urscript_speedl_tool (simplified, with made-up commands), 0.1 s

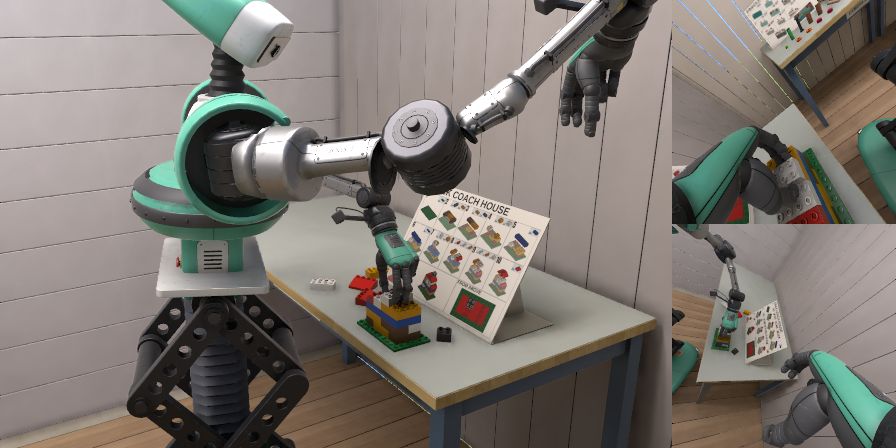R 361 139 946, 0 100 1, 7 -1 100, 77, tips 15 1 124, 24 93 125, 6 92 125, -10 40 66, -22 39 59. L 116 563 1290, 0 100 0, -47 0 88, 32, tips 15 -22 124, 23 -69 125, 7 -69 124, -10 -43 56, -22 -42 51. Base. Camera 1426, 0 30 96, 100 1 0

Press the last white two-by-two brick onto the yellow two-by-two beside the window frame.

right: speedl(in_tool([0.000, 0.000, 0.000, 0.00, 0.00, 0.00]), a=5)
right: rq_move(51)
right: set_thumb([0.000, 0.000, 0.000])
right: set_index([0.000, 0.000, 0.000])
right: set_middle([0.000, 0.000, 0.000])
right: set_ring([0.000, 0.000, 0.000])
right: set_little([0.000, 0.000, 0.000])
left: speedl(in_tool([-0.006, 0.008, -0.133, 0.00, 0.00, -0.04]), a=5)
left: rq_move(111)
left: set_thumb([0.000, 0.044, 0.000])
left: set_index([0.000, -0.060, 0.000])
left: set_middle([0.000, -0.065, 0.005])
left: set_ring([0.000, 0.001, 0.016])
left: set_little([0.000, 0.001, 0.011])
set_base([0.000, 0.000, 0.00])
